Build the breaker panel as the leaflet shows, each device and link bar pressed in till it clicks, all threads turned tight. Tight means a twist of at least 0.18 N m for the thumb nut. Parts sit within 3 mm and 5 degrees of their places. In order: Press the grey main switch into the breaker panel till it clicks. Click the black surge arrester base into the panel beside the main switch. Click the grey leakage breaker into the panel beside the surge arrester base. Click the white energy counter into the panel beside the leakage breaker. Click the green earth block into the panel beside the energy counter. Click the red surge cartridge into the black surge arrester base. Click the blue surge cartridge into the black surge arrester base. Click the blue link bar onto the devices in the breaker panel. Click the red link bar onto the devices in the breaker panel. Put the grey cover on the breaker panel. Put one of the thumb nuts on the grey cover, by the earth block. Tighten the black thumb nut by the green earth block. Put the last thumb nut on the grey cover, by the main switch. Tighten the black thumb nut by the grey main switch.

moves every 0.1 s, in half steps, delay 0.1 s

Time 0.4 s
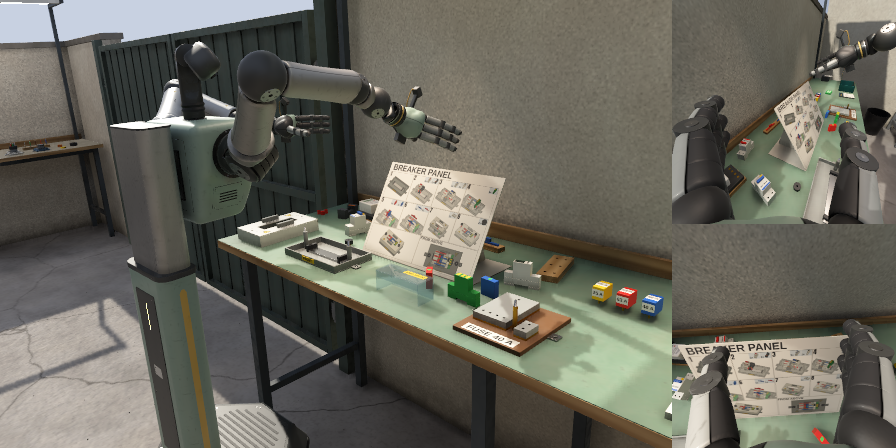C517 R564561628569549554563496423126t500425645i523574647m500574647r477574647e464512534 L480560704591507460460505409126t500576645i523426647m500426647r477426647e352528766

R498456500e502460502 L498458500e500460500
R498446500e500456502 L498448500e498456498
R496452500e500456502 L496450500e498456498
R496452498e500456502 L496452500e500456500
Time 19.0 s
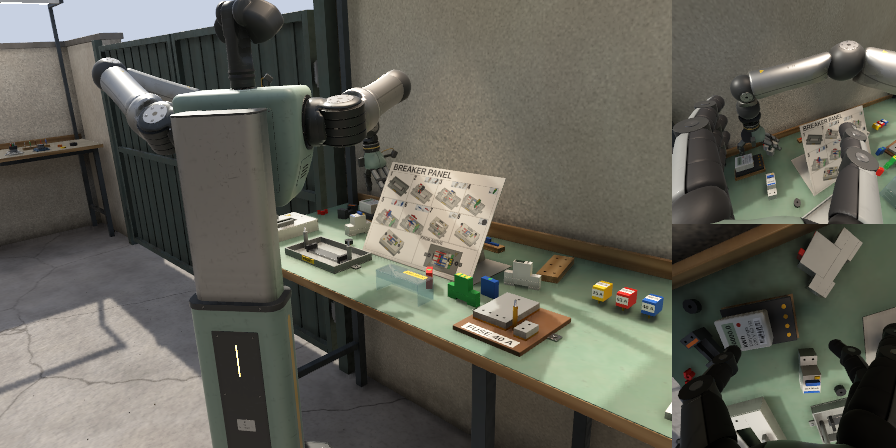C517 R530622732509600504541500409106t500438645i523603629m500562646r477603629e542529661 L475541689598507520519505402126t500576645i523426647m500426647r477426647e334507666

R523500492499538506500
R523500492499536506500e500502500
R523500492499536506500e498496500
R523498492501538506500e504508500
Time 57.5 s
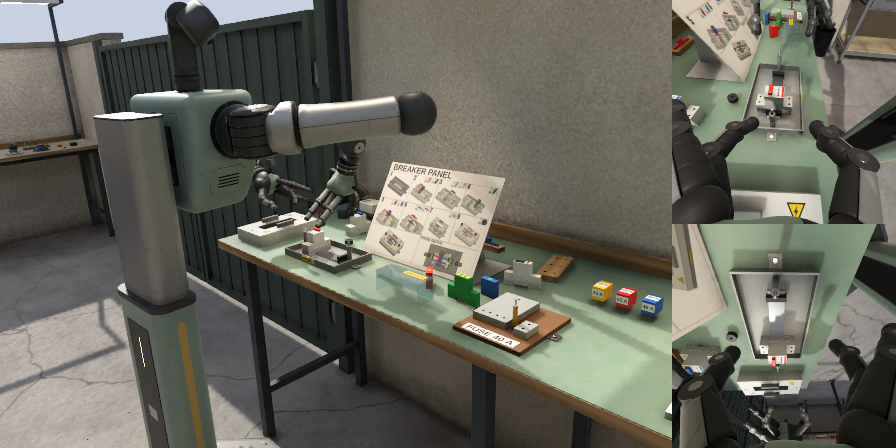C517 R495617638477595522430499428104t500438645i523602629m500560647r477602629e542537556 L449617685557550434424501435058t500539645i523397629m500463646r477397629e338554716

L475494516
hold
hold
hold
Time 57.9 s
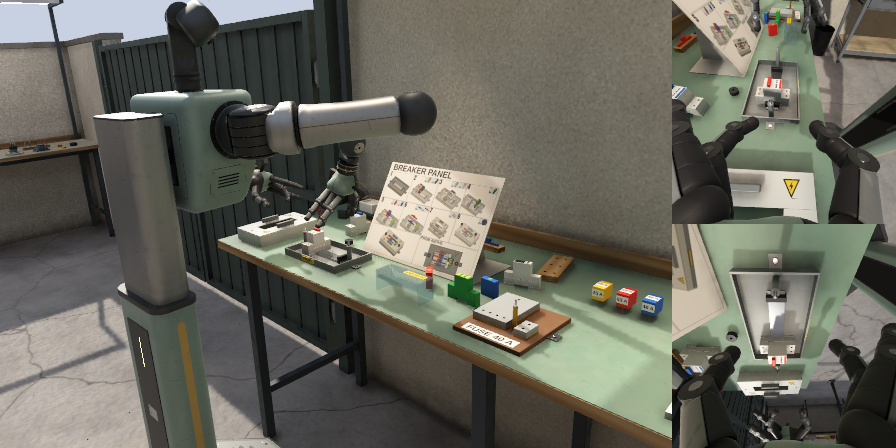C517 R495617639477595522430499428104t500438645i523602629m500560647r477602629e542537556 L444616689556550434424501435058t500539645i523397629m500463646r477397629e333552714

L500498498
hold
L500496498
hold
hold
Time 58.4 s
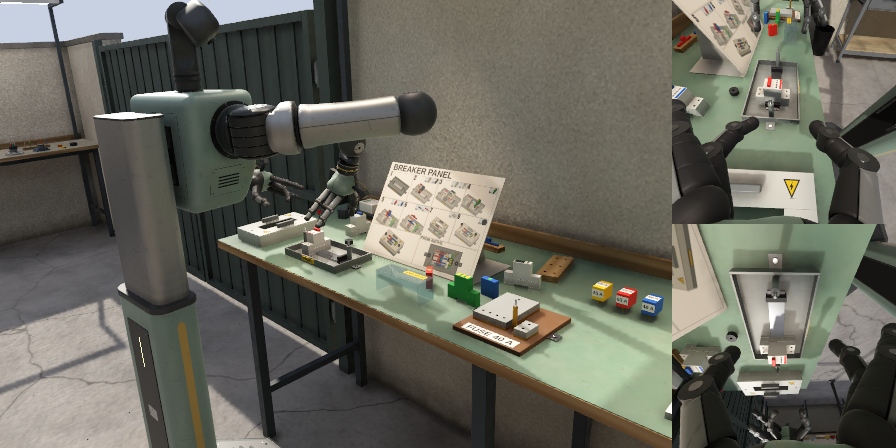C517 R495617638477595522430499428104t500438645i523602629m500560647r477602629e542537557 L444616689556550434424501435058t500539645i523397629m500463646r477397629e333552714

hold
B500502497
B502507488
B504515474
L500500500 B507523460
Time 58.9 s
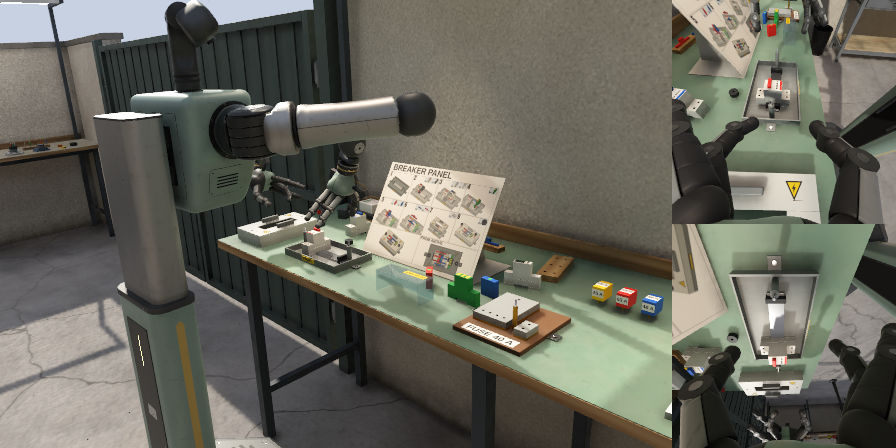C517 R495617638477595522429499429104t500438645i523602629m500560647r477602629e541537556 L445616689555550433423501436058t500539645i523397629m500463646r477397629e334552716

B509530450
B511535441
B513540432
B514541428
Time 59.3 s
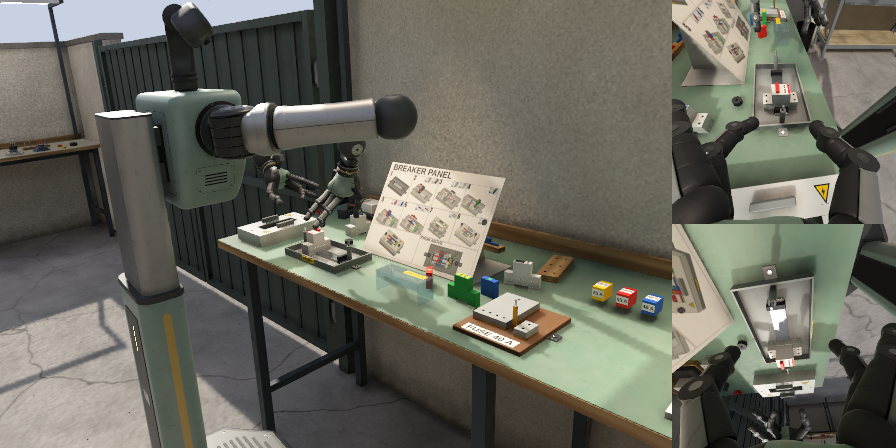C517 R497617635481595526418499443104t500438645i523602629m500560647r477602629e530537547 L457616694543550425413501450058t500539645i523397629m500463646r477397629e349552736

B515543424
B514542426
B513541429
B512538434
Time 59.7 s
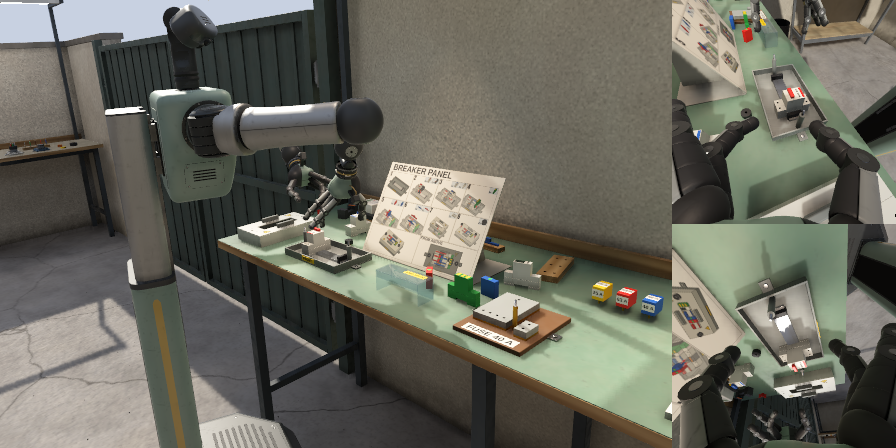C517 R498617630487595529407499462104t500438645i523602629m500560647r477602629e511537537 L472616697525550417404501471058t500539645i523397629m500463646r477397629e377552762

B511534441
B509527452
B506520465
B503512478
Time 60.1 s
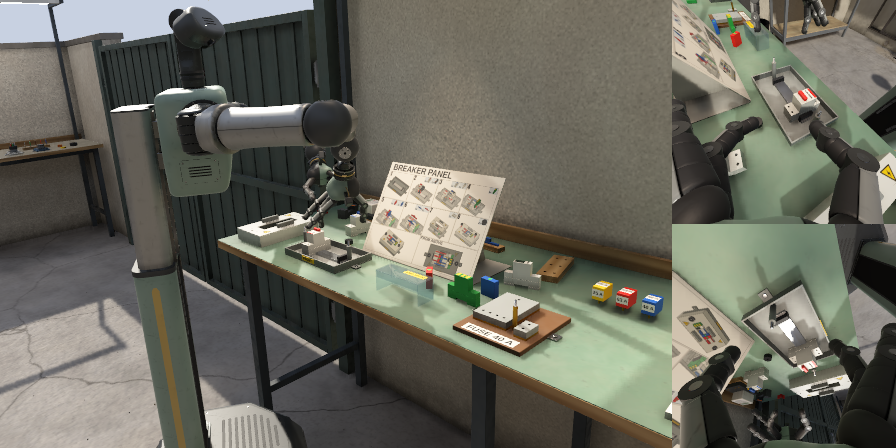C517 R499617627492595531402499478104t500438645i523602629m500560647r477602629e495537532 L484616697511550414401500487058t500539645i523397629m500463646r477397629e403552778

B501505491
hold
hold
hold
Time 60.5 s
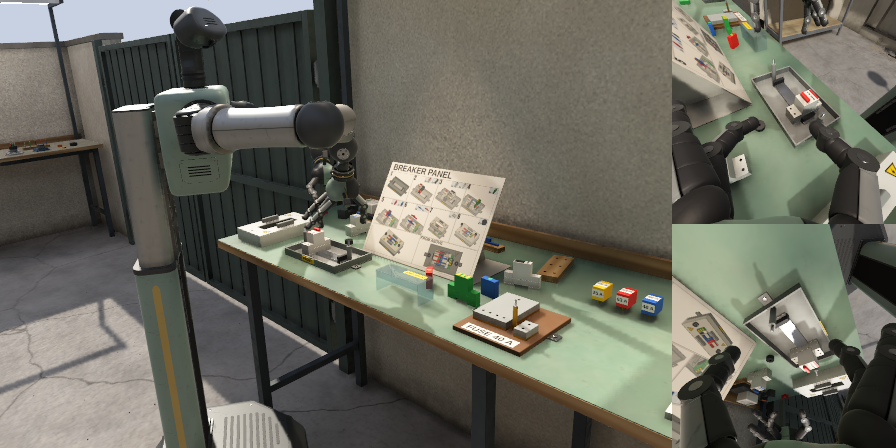C517 R499617626493595531402499481104t500438645i523602629m500560647r477602629e491537531 L486616696509550414401501490058t500539645i523397629m500463646r477397629e409552780

hold
hold
hold
hold
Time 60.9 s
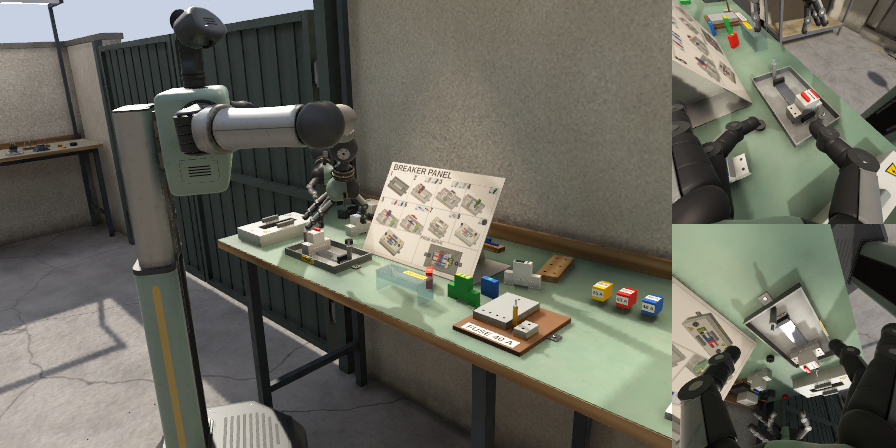C517 R499617626493595531402499481104t500438645i523602629m500560647r477602629e491537532 L486616696509550414401501490058t500539645i523397629m500463646r477397629e409552780

L501498508504508500500t500502500m500498500
L506500520508518501500t500505500m500494500
L508500527512526501500t500509500m500491500
L511500531514532499500t500511500m500489500
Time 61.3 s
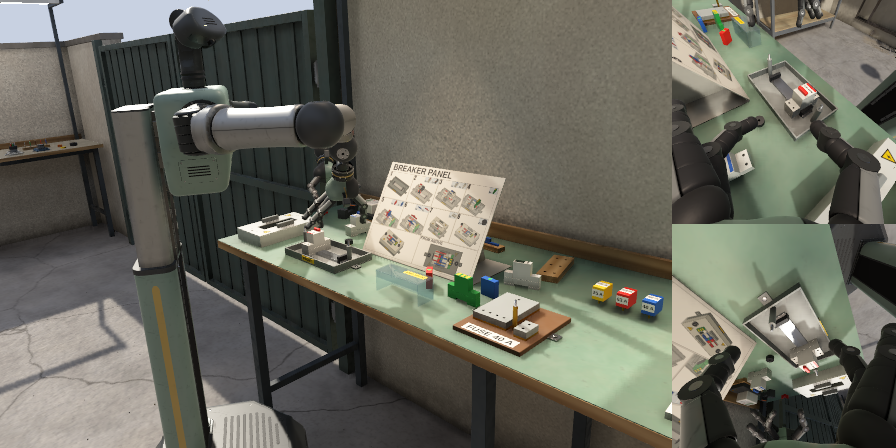C517 R499617626493595531402499481104t500438645i523602629m500560647r477602629e491537532 L487617699501553415400500499063t500541645i523397629m500460646r477397629e412552780

L511500535516534499500t500512500m500488500
L509500535518534498500t500513500m500488500
L507500534516536497500t500513500m500488500e584470471
L507500534516536497500t500513500m500488500e586456468
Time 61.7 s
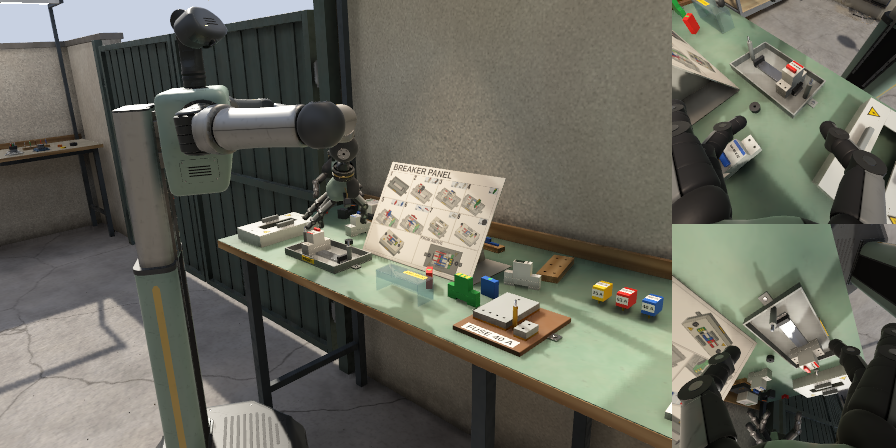C517 R499617626493595531402499481104t500438645i523602629m500560647r477602629e491537532 L489617707482562424403501523090t500554645i523397629m500447647r477397629e427550776

L509500533516536495500t500510500e581446463
L509500533515534493500e573440459
L509500535515534493500e568438454
L509502535515534493500e566438448
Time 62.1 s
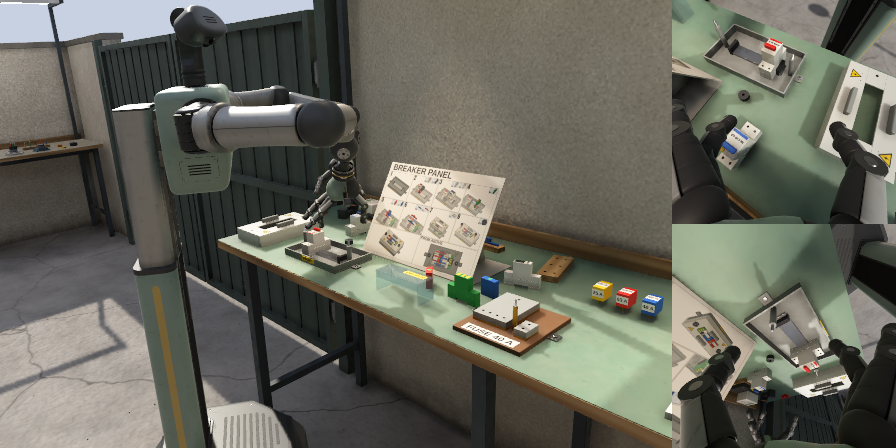C517 R499616626493595531402499481104t500438645i523602629m500560647r477602629e491537532 L491618716467571437412501547110t500565645i523397629m500437647r477397629e442539769

L507502536515534491500e557440445
L509498535515534489500e550448449
L505502536513534489500e542464454
L505502534511534489500e537474459
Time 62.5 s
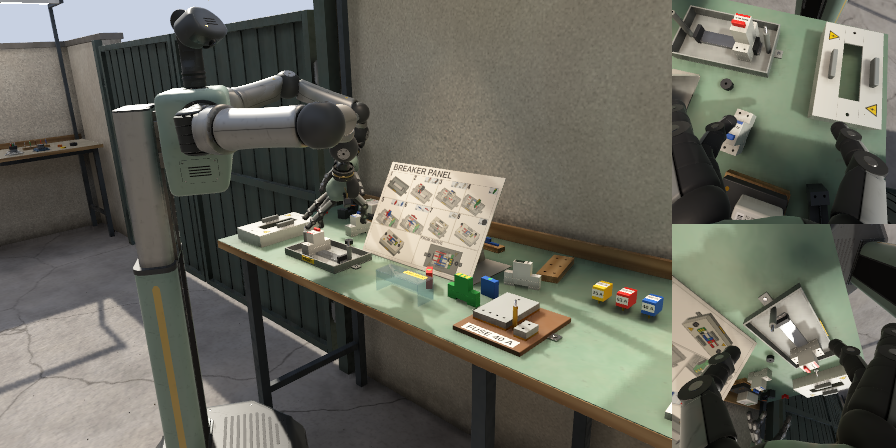C517 R499617626493595531402499481104t500438645i523602629m500560647r477602629e491537532 L493619724459579455427501568112t500566645i523397629m500437647r477397629e453526759

L507502536511534489500
L507500536511534489500
L505502536511536487500
L505502536509534485500
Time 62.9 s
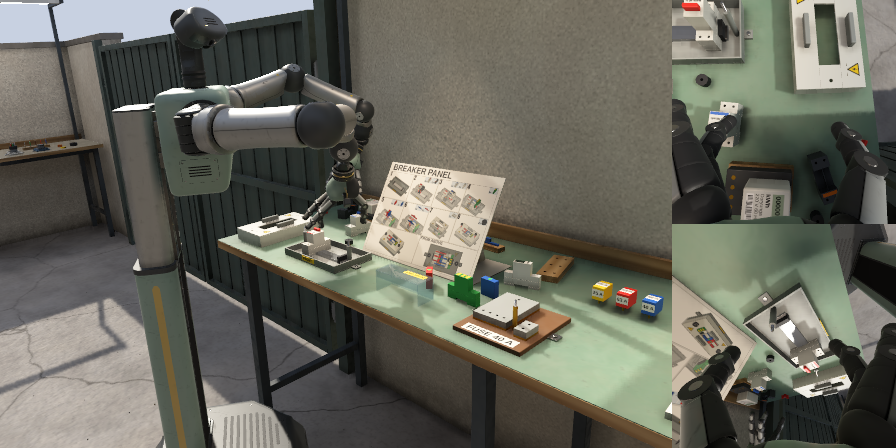C517 R499617626493595531402499481104t500438645i523602629m500560647r477602629e491537532 L494620732456585470444501583112t500566645i523397629m500437647r477397629e459521753

L505502536507534485500
L505502536507534485500
L505502536507534485500
L505502536505534486500
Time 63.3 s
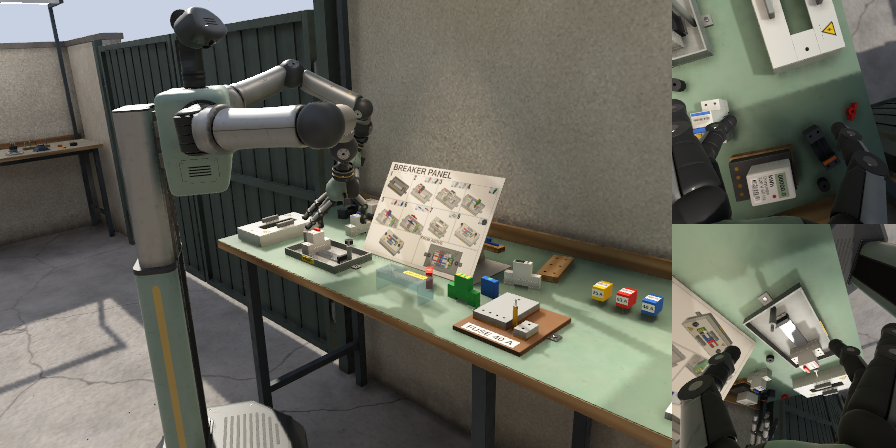C517 R499617626493595531402499481104t500438645i523602629m500560647r477602629e491537532 L496621741461591488471501596112t500566645i523397629m500437647r477397629e459517751

L505500538503534484500
L505500538503532484500
L503502538503532484500e480508524
L503502536501534484500e476514528
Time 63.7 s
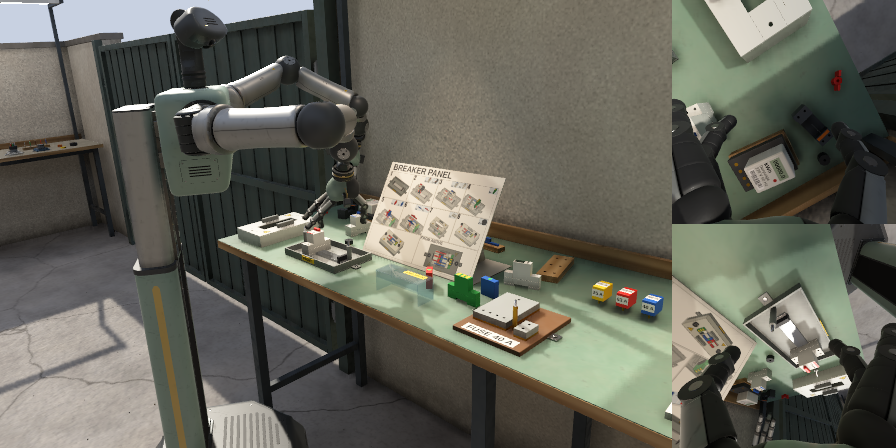C517 R499617626493595531402499481104t500438645i523602629m500560647r477602629e491537532 L498621749469595497493501600112t500566645i523397629m500437647r477397629e455514754

L503504538499534484500e473516531
L505502538499534484500e474516528
L503504538499534486500e469524533
L503506536497534486500e467522531
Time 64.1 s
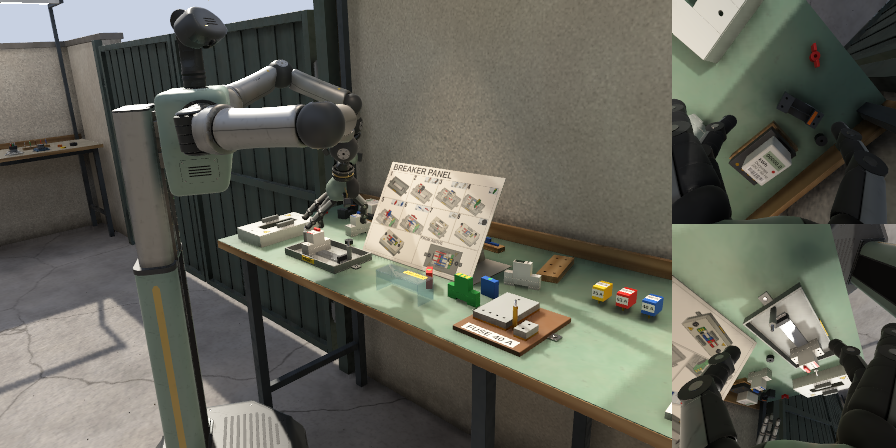C517 R499617626493595531402499481104t500438645i523602629m500560647r477602629e491537532 L500622758482598504522500598112t500566645i523397629m500437647r477397629e448517761

L503510536495534484500e467526531
L505514534495532484500e466528529
L502524522495530486500e470530525
L499528510495530488500e476532520
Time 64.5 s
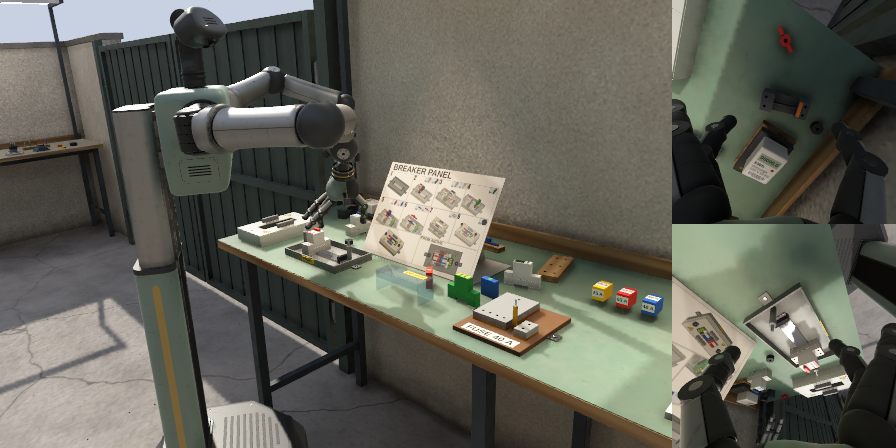C517 R499617626493595531402499481104t500438645i523602629m500560647r477602629e491537532 L501626766494600503545500589112t500566645i523397629m500437647r477397629e440522768

L498522502495524490500e481528516
L496516500497516494500e485518511
Le496512504
L500500498500502498500
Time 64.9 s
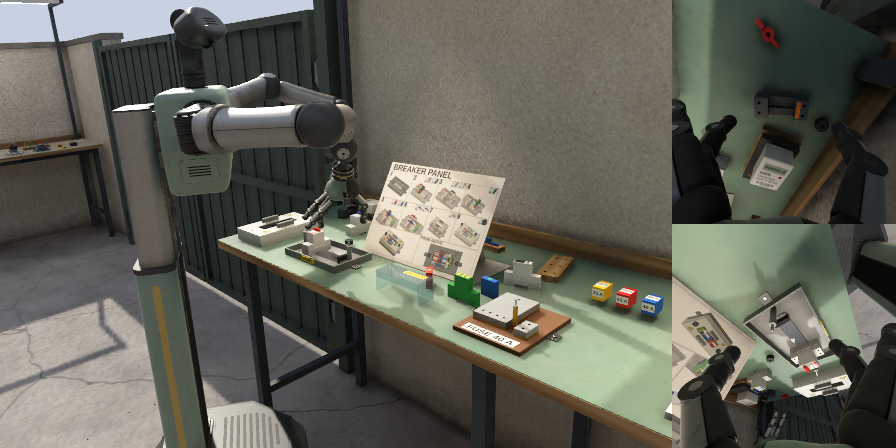C517 R499617626493595531402499481104t500438645i523602629m500560647r477602629e491537532 L501631767500600501559500581112t500566645i523397629m500437647r477397629e434528772

hold
L498498498
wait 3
L497522492
L499544488498498500500t500497500m500502500e516530497
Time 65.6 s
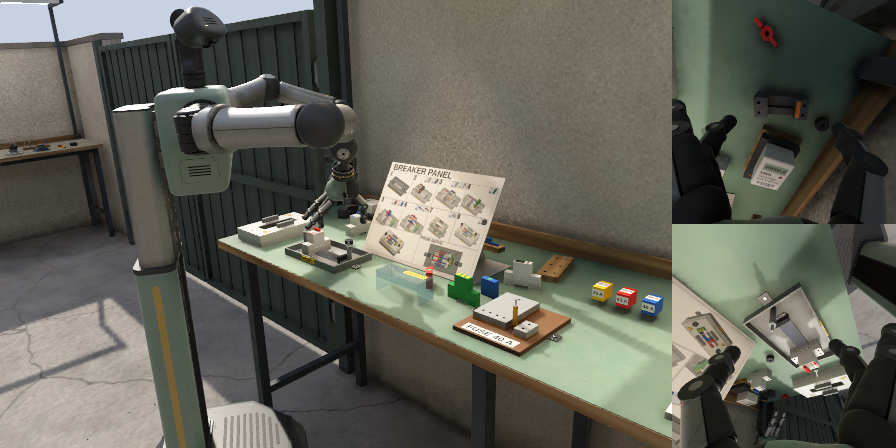C517 R499617626493595531402499481104t500438645i523602629m500560647r477602629e491537532 L502631767500600500559500581112t500566645i523397629m500437647r477397629e434529773

L499554490t500496501m500504501e520534494
L499554492t500486502i500504503m500520502r500504503e518530494
L500544496t500498500i500500499m500502500r500500499e512530497
L498532498t500493501i500501501m500511501r500501501e506530499
